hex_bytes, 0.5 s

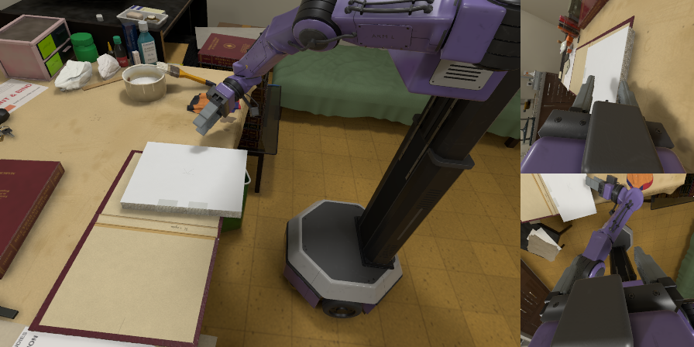R 51 101 688, 0 100 0, 8 0 100, 94. L -119 516 667, -57 44 -69, 1 85 53, 46. Camera 595, 6 72 69, 100 -9 0

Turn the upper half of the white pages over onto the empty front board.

7FF7FE8008008007FF0007E98378248497CE83D835
